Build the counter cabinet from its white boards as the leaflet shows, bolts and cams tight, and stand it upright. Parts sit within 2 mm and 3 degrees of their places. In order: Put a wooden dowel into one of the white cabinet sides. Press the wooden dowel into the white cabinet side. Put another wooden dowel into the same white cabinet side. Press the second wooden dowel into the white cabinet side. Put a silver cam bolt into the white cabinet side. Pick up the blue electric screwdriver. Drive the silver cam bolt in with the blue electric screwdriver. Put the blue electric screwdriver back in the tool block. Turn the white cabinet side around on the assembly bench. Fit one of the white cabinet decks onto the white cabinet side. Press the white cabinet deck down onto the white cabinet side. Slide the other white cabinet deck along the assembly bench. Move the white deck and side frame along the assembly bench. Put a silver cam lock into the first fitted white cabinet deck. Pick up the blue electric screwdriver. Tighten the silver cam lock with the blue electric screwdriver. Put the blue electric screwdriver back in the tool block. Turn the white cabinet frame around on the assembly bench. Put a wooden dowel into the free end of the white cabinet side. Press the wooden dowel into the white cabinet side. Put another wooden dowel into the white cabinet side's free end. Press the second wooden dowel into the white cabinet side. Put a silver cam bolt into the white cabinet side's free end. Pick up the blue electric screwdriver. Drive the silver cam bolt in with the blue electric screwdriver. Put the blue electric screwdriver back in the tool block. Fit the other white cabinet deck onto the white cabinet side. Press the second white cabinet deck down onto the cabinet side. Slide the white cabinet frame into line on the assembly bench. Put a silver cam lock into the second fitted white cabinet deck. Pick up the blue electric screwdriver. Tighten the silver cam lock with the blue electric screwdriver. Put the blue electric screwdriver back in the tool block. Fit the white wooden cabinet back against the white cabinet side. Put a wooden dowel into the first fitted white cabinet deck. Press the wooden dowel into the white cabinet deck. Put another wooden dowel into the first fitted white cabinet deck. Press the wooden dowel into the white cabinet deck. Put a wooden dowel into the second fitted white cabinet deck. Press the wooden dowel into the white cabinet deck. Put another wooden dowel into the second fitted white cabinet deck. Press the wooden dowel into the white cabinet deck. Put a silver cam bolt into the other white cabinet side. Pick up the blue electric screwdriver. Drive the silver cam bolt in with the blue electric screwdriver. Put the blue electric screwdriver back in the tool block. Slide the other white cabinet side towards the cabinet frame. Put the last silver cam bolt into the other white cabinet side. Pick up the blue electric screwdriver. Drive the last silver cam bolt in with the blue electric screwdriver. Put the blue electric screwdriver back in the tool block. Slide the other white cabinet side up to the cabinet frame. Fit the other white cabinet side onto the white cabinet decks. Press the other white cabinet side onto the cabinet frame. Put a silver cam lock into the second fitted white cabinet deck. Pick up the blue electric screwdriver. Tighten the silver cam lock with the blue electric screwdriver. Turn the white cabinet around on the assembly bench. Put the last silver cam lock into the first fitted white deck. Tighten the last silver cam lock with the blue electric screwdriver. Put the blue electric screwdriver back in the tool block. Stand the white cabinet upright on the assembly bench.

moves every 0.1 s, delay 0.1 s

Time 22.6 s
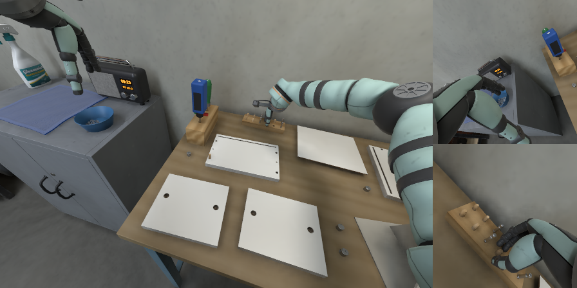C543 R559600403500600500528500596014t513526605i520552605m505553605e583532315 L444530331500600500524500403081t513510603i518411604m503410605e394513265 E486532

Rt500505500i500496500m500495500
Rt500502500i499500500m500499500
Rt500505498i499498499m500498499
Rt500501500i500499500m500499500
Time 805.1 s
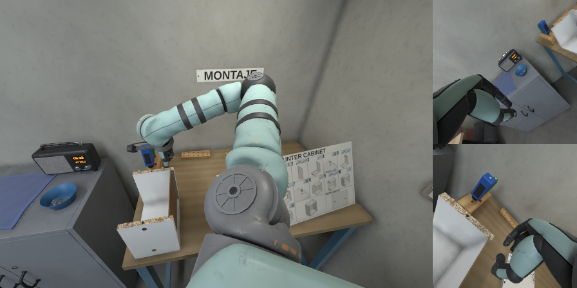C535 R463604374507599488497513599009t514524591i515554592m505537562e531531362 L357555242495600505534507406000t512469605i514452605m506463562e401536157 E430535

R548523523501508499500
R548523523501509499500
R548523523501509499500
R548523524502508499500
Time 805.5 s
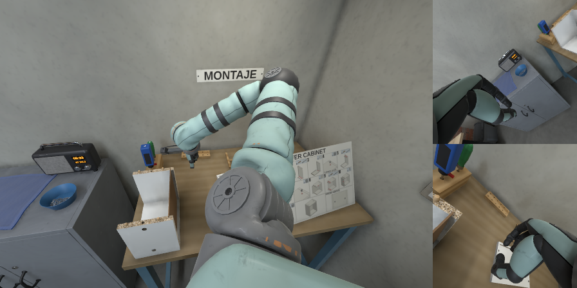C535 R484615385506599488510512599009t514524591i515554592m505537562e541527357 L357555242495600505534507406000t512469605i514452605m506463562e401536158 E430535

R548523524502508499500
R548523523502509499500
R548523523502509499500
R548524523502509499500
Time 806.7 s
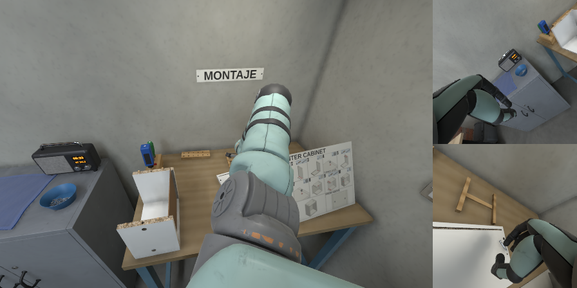C535 R546650417503600494551503586009t514524591i515554592m505537562e537542362 L357555242495600505534507406000t512469605i514452605m506463562e400536157 E430535

R544526520504513501500
R531520516504511501500
R518512509504509501500
R508505504503506501500
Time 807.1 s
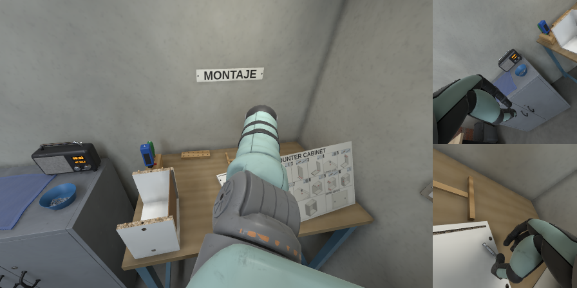C535 R560659423500600499565501576009t514524591i515554592m505537562e533556364 L357555241495600505534507406000t512469605i514452605m506463562e400536157 E430535

hold
R501499499
hold
hold
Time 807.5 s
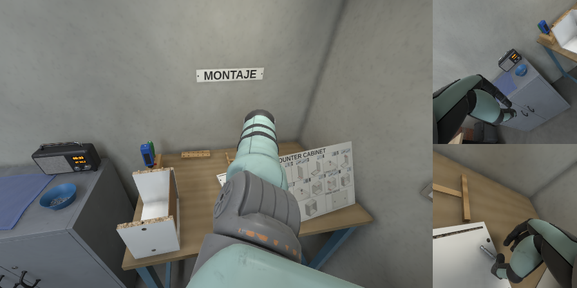C535 R561660424500600500566500575009t514524591i515554592m505537562e532557365 L357555242495600505534507406000t512469605i514452605m506463562e400536157 E430535

R500504498500497500500
R500511496500494500500
R500512496500495500500
R500510497500497500500
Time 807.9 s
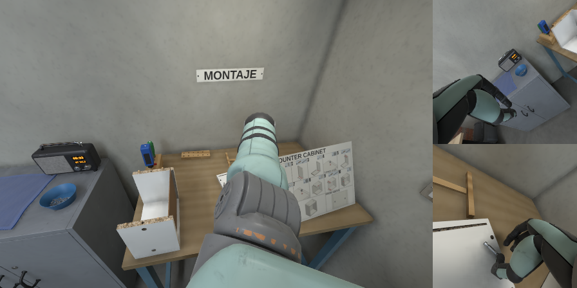C535 R561664423500600500562500579009t514524591i515554592m505537562e533561364 L357555242495600505534507406000t512469605i514452605m506463562e400536157 E430535

R500508498
R500506499
R500503499
hold
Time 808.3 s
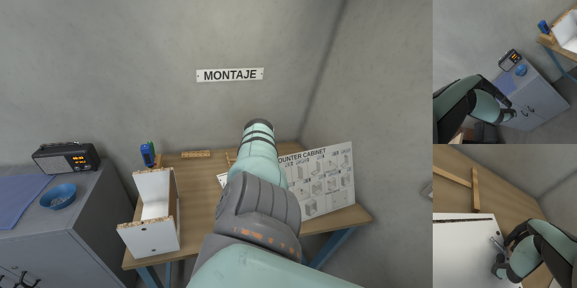C535 R561667424500600500561500579009t514524591i515554591m505537562e533564364 L357555242495600505534507406000t512469605i514452605m506463562e400536158 E430535

hold
hold
R501501501i499501501
R502500502
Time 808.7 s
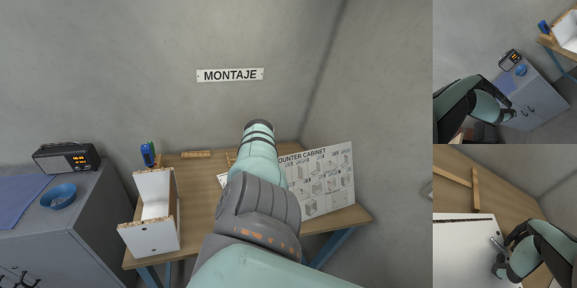C535 R561667424500600500561500579009t514524590i515554591m505537562e533565364 L357555242495600505534507406000t512469605i514452605m506463562e400536158 E430535

Ri499502501
hold
hold
R501500499t500505500i500496501
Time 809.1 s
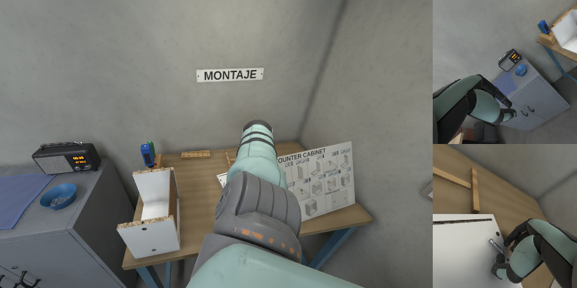C535 R561667424500600500561500579009t514524590i515554591m505537562e532565364 L357555242495600505534507406000t512469605i514452605m506463562e400536158 E430535

hold
hold
Ri500495500
hold
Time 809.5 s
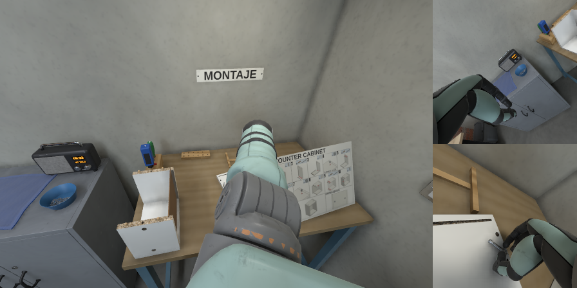C535 R561667425500600500561500579002t514529591i515550591m505537562e532565364 L357555242495600505534507406000t512469605i514452605m506463562e400536158 E430535

Rt500499500i500496501
Rt500496500i500496501
Ri500496500
Rt501500500i500499500
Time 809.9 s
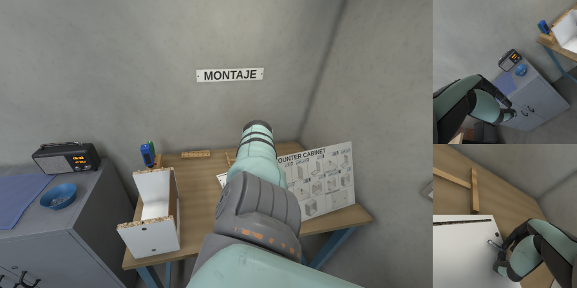C535 R561667425500600500561500579002t514526590i516545591m505537562e532565364 L357555242495600505534507406000t512469605i514452605m506463562e400536158 E430535

Rt500504499i500499499m500500499
Rt501506499m500500497
Ri500498499
Rm500500497
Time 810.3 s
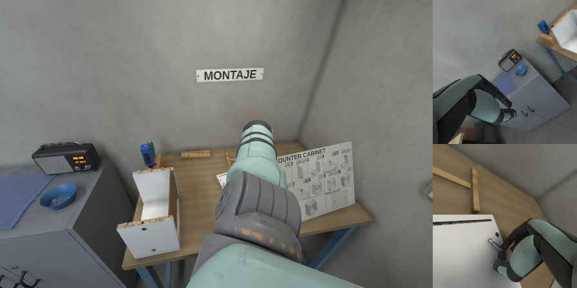C535 R561668424500600500561500579000t515530590i516544590m505537560e532565364 L357555242495600505534507406000t512469605i514452605m506463562e400536158 E430535

Ri500497499m500500497
Rt500503499
Rm500500497
hold
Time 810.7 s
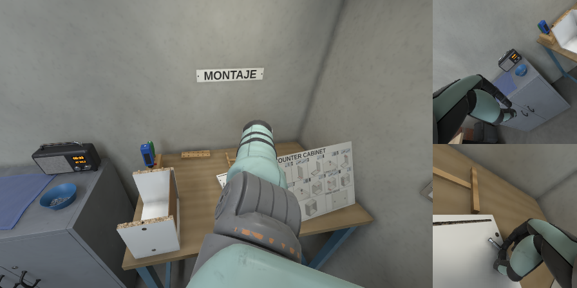C535 R561667424500600500561500579000t515530590i516544591m505537557e532565364 L357555242495600505534507406000t512469605i514452605m506463562e400536158 E430535

R501498498
R501496498m500500498
R501493499
R500490499
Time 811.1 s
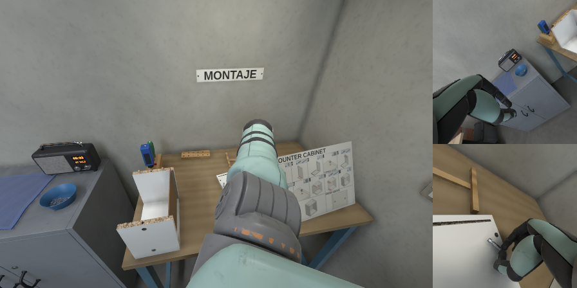C535 R561667424500600500561500579000t515530590i516544591m505537555e532564364 L357555242495600505534507406000t512469605i514452605m506463562e400536157 E430535

R500489498
R500489498
R500491498
hold
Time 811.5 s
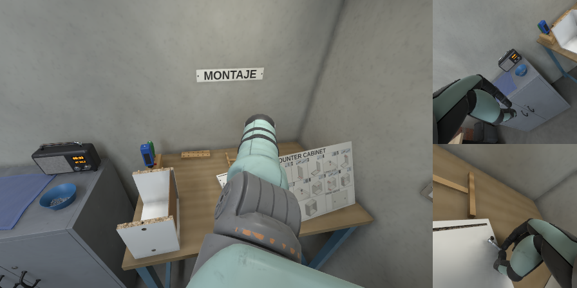C535 R561663424500600500561500579000t515530590i516544591m505537554e533560364 L357555242495600505534507406000t512469605i514452605m506463562e400536157 E430535

hold
R501498499
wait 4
R500498497
hold
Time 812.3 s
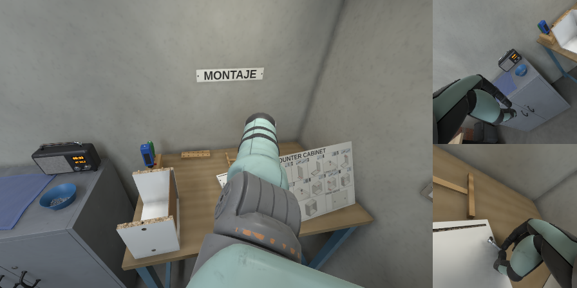C535 R561663424500600500561500579000t515530590i516544591m505537554e534559364 L357555242495600505534507406000t512469605i514452605m506463562e400536157 E430535

hold
hold
R494492497498494499500
R485485494496487497500
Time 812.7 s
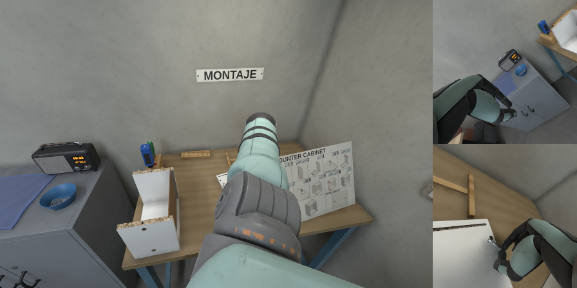C535 R560662424500600499560501580000t515530590i516544591m505537554e534558364 L357555242495600505534507406000t512469605i514452605m506463562e400536157 E430535

R471477490494483497500
R459472486493481498500
R453469483494481499500
R452469482494482499500
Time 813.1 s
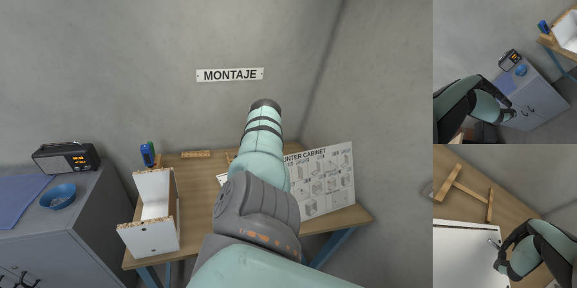C535 R546653419506599492537506593000t515530590i516544591m505537554e536542363 L357555241495600505534507406000t512469605i514452605m506463562e400536157 E430535

R453469482495483500500
R453470483495483501500
R452470483496483502500
R452470483496484502500
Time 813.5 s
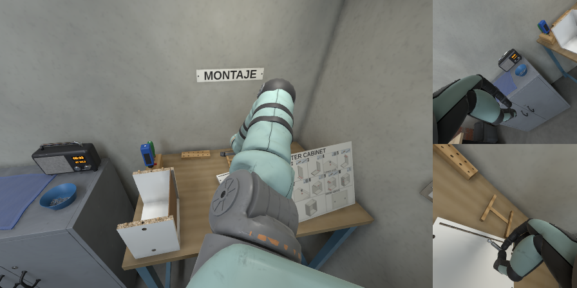C535 R525640413509599487512512599000t515530590i516544591m505537554e541531359 L357555242495600505534507406000t512469605i514452605m506463562e400536158 E430535

R452470483496484502500
R452470482497484502500
R452470482497483503500
R452470483497483503500
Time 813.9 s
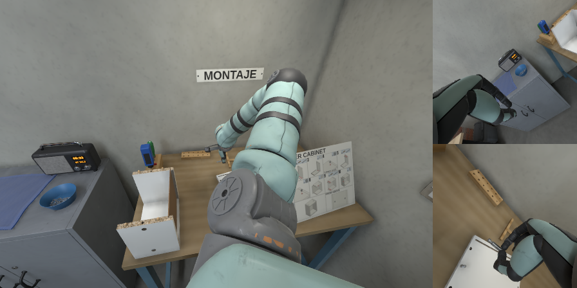C535 R504627406510598485488516598000t515530590i516544591m505537554e543527356 L357555242495600505534507406000t512469605i514452605m506463562e400536157 E430535

R453469483498484503500
R453469482499484504500
R453470482499483504500
R453470483499483503500
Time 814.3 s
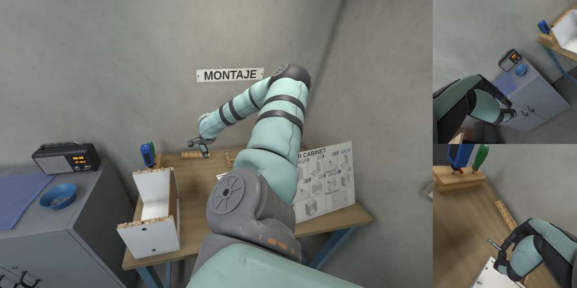C535 R483614399509599486463517591000t515530590i516544591m505537554e543526355 L357555242495600505534507406000t512469605i514452605m506463562e401536158 E430535

R453470483499483503500
R453469482499482504500
R454469482500482504500
R454469483501482504500
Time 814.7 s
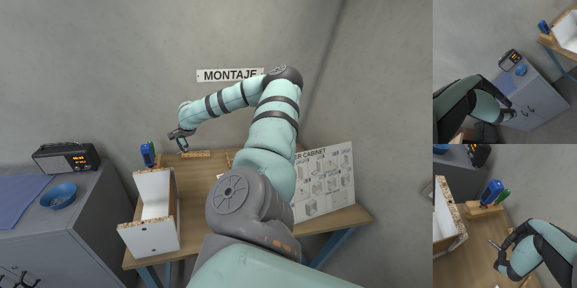C535 R462601392509599487439516578000t515530590i516544591m505537554e538528358 L357555242495600505534507406000t512469605i514452605m506463562e401536157 E430535

R454469483501481504500
R454469482501481505500
R454470482502481505500
R454470482503479504500
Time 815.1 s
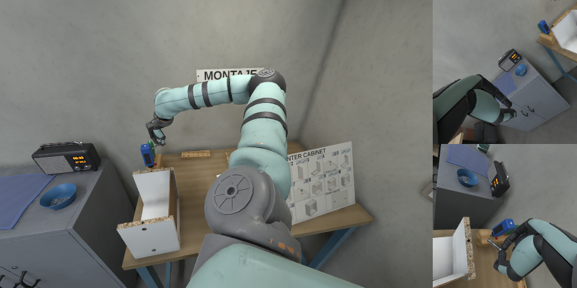C535 R441589385506599491419510557000t515530590i516544591m505537554e528531362 L357555242495600505534507406000t512469605i514452605m506463562e401536157 E430535

R454470482503478504500e467505507
R456472482503477505500e467503505
R467479486504480505500
R481489491503485504500
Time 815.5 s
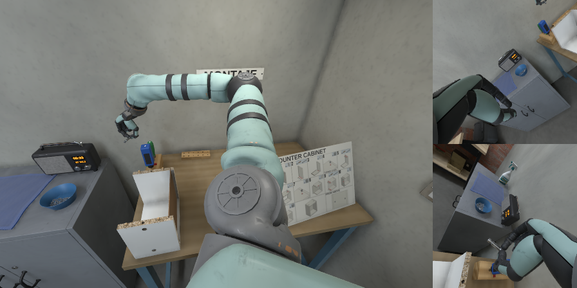C535 R422577378502600497404503527000t515530590i516544591m505537554e516533365 L357556242495600505534507406000t512469605i514452605m506463562e401536157 E430535

R492495495502492502500
hold
hold
hold
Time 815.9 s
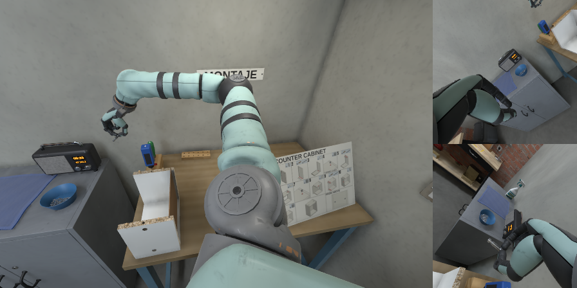C535 R418575376500600500402500517000t515530590i516544591m505537554e514534365 L357556242495600505534507406000t512469605i514452605m506463562e401536157 E430535

hold
hold
B500500498
Ri501496498 B501500492
